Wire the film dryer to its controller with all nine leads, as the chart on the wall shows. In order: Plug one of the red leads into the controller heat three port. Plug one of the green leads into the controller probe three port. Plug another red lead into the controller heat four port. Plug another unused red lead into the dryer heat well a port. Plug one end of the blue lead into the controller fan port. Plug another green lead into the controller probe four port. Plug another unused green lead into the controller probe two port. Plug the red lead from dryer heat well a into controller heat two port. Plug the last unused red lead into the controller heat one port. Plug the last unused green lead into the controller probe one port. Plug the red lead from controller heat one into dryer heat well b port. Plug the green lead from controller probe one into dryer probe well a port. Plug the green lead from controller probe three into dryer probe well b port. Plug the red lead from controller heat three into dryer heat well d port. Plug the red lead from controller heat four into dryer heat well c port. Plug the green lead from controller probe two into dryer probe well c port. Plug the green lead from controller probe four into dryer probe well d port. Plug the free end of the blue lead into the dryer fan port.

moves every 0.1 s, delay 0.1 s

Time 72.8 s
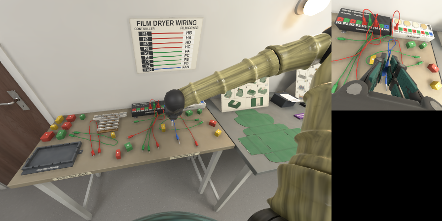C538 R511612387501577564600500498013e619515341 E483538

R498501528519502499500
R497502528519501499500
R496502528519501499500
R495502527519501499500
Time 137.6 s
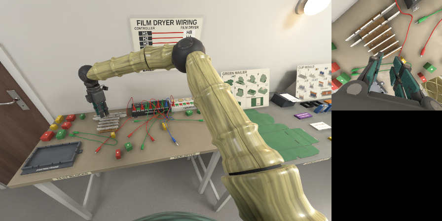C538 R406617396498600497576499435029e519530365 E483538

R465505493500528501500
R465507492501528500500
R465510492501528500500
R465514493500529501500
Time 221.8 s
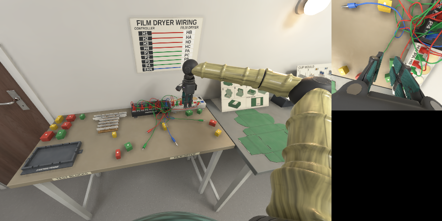C538 R539617421503600501466500594029e633558348 E483538

R522501517501463500500
R522501518501464500500
R527503523501466499500
R532507528500469499500
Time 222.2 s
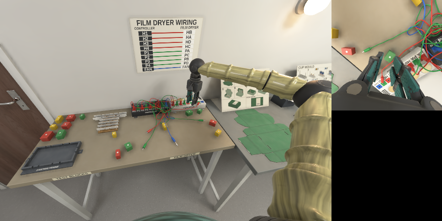C538 R548617428502600502427500568029e636559347 E483538

R531512527500480500500
R526516524501492500500e503510499
R518516517e501511501
R511513511e500506501
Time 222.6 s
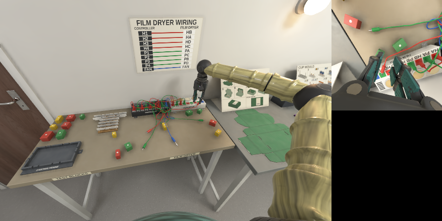C538 R561623439501600503412500548029e637562346 E483538

R506508506
R503504504
hold
hold
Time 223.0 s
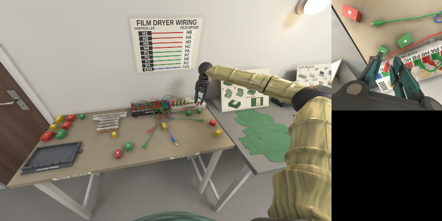C538 R563627442501600503412500548029e637564346 E483538

hold
hold
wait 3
R499504502500500500490
R498509504
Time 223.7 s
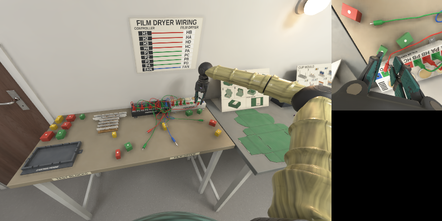C538 R563627442501600503412500548029e637564346 E483538

R498514506
R498515507
R499514505
R500511503
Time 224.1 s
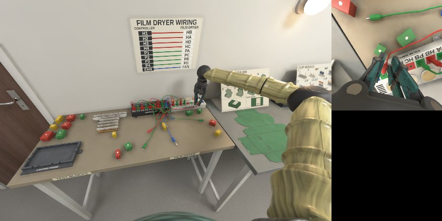C538 R563633444501600503412500548019e635566348 E483538

R501508501
R500505501
hold
hold
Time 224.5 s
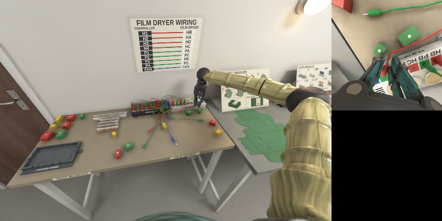C538 R563636445501600503412500548019e635567349 E483538

R500499499500500499481
hold
hold
R499499500
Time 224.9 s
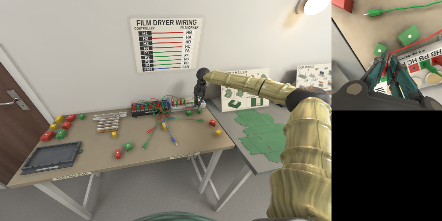C538 R563636445502600503412501548013e635567349 E483538

hold
hold
R499490499
R500481499500502500500
R500480499500510500500
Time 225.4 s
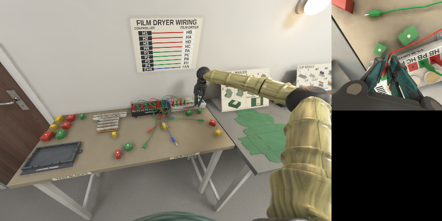C538 R563634445502600503412500548013e635566348 E483538

R500484498500519500500
R500488498500526500500
R501491498500529500500e501500499
R501491497499529500500
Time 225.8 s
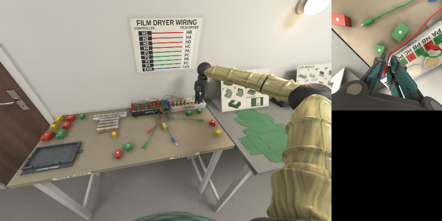C538 R564627445503600503432500573013e635563348 E483538

R501492496499529501500
R501492495500530500500
R502493495500530500500
R502493495499529503500
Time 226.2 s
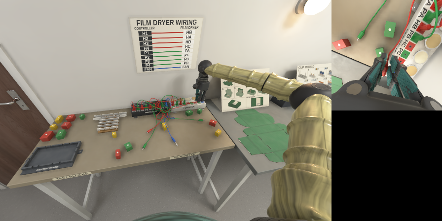C538 R564624443503600501476500597013e636562347 E483538

R502494494499528506500
R502494494500528510500
R501494495501527513500
R502495495502525516500
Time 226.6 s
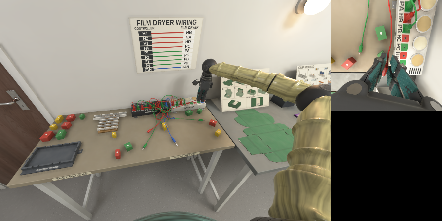C538 R565622441490600502518500598013e641563342 E483538

R502495495504524517500
R502495495507524517500
R501495495508524517500
R501495495510524516500e528514467
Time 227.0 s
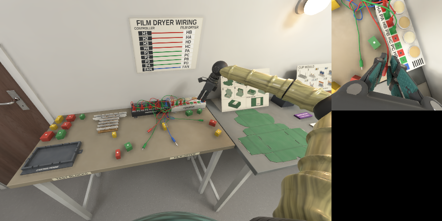C538 R566620439470594518552500585013e653567330 E483538

R502495496511524514500e527515466
R503496496512524513500
R503497496513523513500
R502500497515523512500
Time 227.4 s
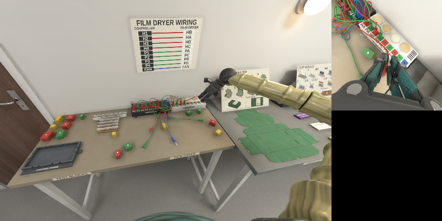C538 R567619438464583542576500565013e660572320 E483538

R501503500517522510500
R498504503518517509500
R497504504519512509500
R497504505519508508500
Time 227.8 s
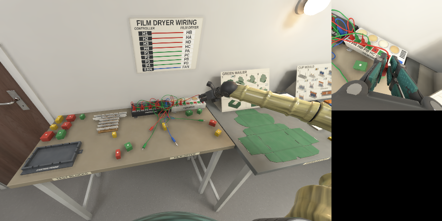C538 R568620439470561573592500538013e667576310 E483538

R497503505518504507500
R497502505516501506500
R497502504516500505500
R497502504515500505500
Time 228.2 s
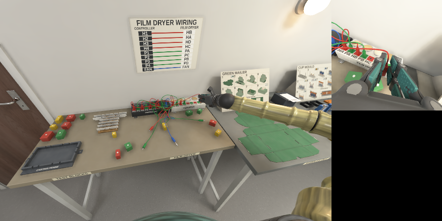C538 R566621441468539586594500535013e668579307 E483538

R497502505515500505500
R498502505515500505500
R498502505514500506500
R496503510513500506500
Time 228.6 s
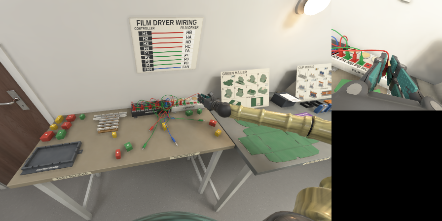C538 R566622443466519592594500535013e668581308 E483538

R492506517513500505500
R491509520510500503500
R492511518
R495508512
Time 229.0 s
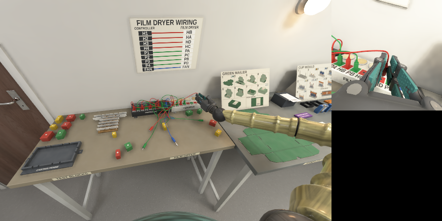C538 R563626451465502594594500535013e663586316 E483538

R496505506
R498502502
R499501501
hold
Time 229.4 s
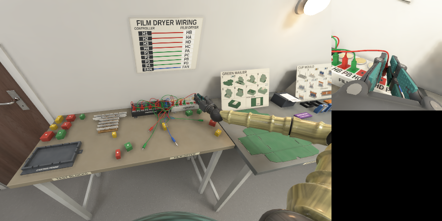C538 R562627453465502594594500535013e662587318 E483538

hold
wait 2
R500499500
hold
hold
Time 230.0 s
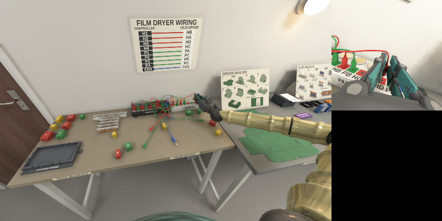C538 R562628453465503594594500535013e662587318 E483538

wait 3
R500503500
R500506500
R500507500
R499506499
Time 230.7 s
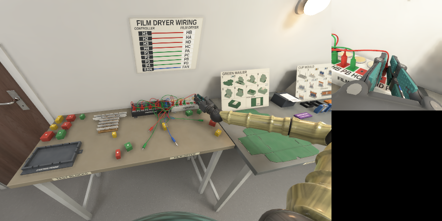C538 R562629453465502594594500535013e662587319 E483538

R499507499
R499508499
R500509500
R500510500
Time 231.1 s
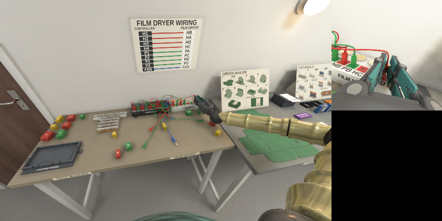C538 R562631453465501594594500535013e661588320 E483538

R500511500
R500512500
R500509500
R500508500
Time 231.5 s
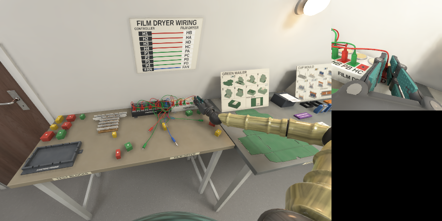C538 R562633454465501594594500535013e661589320 E483538

R500503500
R500499500
R500498500
hold
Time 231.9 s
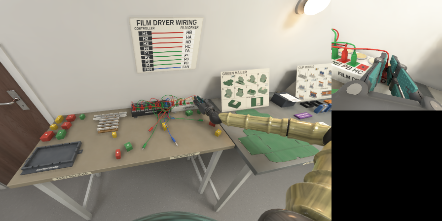C538 R562633453465503594594500535013e661588319 E483538

hold
R500499500500500500510
R500499500500500500505
hold
hold
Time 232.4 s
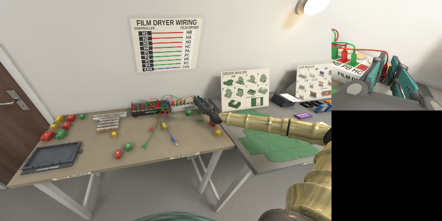C538 R562632453465503594594500535018e661588319 E483538

R501499495
R504499486
R507494478
R510485472
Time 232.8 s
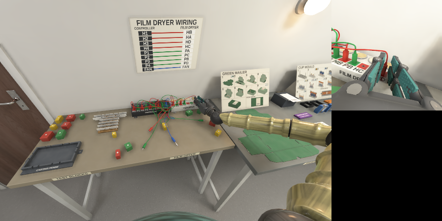C538 R563632451465503594594500535018e662588317 E483538

R511478469498501499500
R512475469493503497500
R510474471489504496500
R504479475487504496500
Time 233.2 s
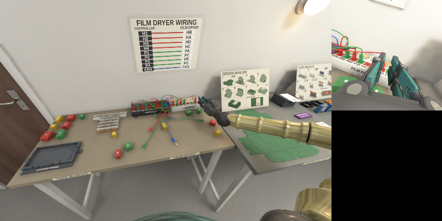C538 R569623436468510594595500532018e671582302 E483538

R498487479486504496500
R496491482485505496500
R491492482484506495500
R480493482480508495500
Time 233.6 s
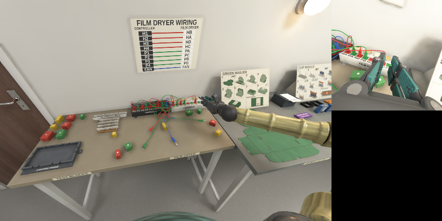C538 R569618428475529592597501526018e673580298 E483538

R471496482476510495511e483496537
R465498484474511495500
R463500485473511496500e469492556
R462499487473511497500e463489558
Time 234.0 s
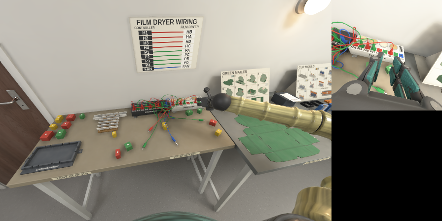C538 R557615420492562578599501510029e663576317 E483538

R462501487472511499500e459488556
R461500488472512500500e456488554
R461499489473512500500e455489550
R460500490473511501500e455490545
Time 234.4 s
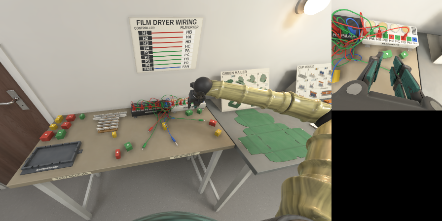C538 R541616414502588547600501493029e646572339 E483538

R459501490473512503500e456494540
R458501489473513505500e458497535
R456502489476513505500e460500531
R451504489483514504500e461503528
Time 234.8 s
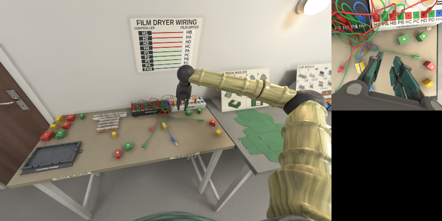C538 R524617409502600510597501476029e628571354 E483538

R447506489491516503500e462503525
R446508488496516502500e464503522
R448512488499515501500e464503520
R452520489500513500500e465506518
